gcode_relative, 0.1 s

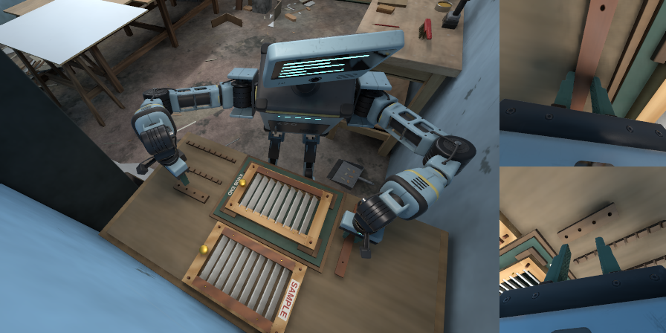R 480 -399 1007, 0 0 -100, -55 -84 0, 40. L 568 203 901, 0 1 -100, -32 -95 -1, 26. Base. Camera 832 -50 1675, -54 -14 -83, -17 98 -6

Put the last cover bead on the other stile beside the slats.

T2 G91 G1 X-0.3 Y-13.9 Z12.4 A0.0 B0.0 C-5.3 S0.8
